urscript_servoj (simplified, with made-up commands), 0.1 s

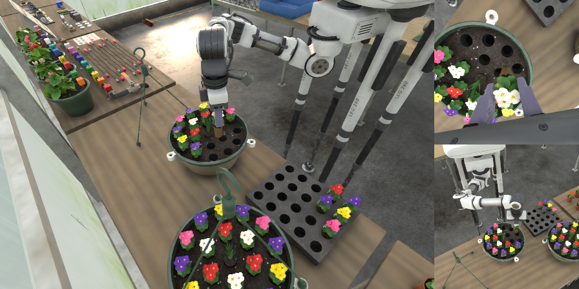R joints 33 108 -75 92 -70 104 -101, 722 139 1107, -1 0 -100, 26 97 0, 33. Torso joints 633. Base. Camera 910 635 1557, -23 -64 -73, -92 39 -5
servoj([0.5793, 1.8835, -1.3023, 1.6134, -1.2292, 1.8163, -1.7623])
rq_move(179)
set_torso([0.633])
set_base([0.000, 0.000, 0.0000])

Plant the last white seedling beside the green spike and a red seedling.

servoj([0.6254, 1.8701, -1.3055, 1.5930, -1.2508, 1.8247, -1.8333])
rq_move(181)
